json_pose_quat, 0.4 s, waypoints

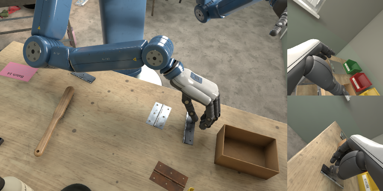R 727 -70 29, 37 0 -93, 61 75 24, 6, tips 21 54 176, 30 81 178, 5 80 178, -18 79 173, -39 82 155. L 707 262 256, 65 -72 -24, -75 -66 -1, 136, tips 21 15 175, 30 -148 177, 6 -149 178, -18 -150 173, -40 -147 146. Camera 967 -446 631, -53 32 -79, 44 90 7
{"right": {"position": [0.727, -0.070, 0.029], "rotation": [0.177, 0.346, 0.919, 0.067], "gripper": 0.006, "thumb": [0.021, 0.054, 0.176], "index": [0.030, 0.081, 0.178], "middle": [0.005, 0.080, 0.178], "ring": [-0.018, 0.079, 0.173], "little": [-0.039, 0.082, 0.155]}, "left": {"position": [0.707, 0.262, 0.256], "rotation": [0.251, 0.717, -0.324, 0.564], "gripper": 0.136, "thumb": [0.021, 0.015, 0.175], "index": [0.030, -0.148, 0.177], "middle": [0.006, -0.149, 0.178], "ring": [-0.018, -0.150, 0.173], "little": [-0.040, -0.147, 0.146]}}

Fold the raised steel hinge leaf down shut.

{"right": {"position": [0.700, -0.066, 0.089], "rotation": [0.214, 0.347, 0.912, 0.051], "gripper": 0.017, "thumb": [0.021, 0.046, 0.177], "index": [0.030, 0.086, 0.178], "middle": [0.005, 0.086, 0.178], "ring": [-0.018, 0.087, 0.173], "little": [-0.039, 0.089, 0.155]}, "left": {"position": [0.707, 0.261, 0.256], "rotation": [0.250, 0.717, -0.324, 0.564]}}
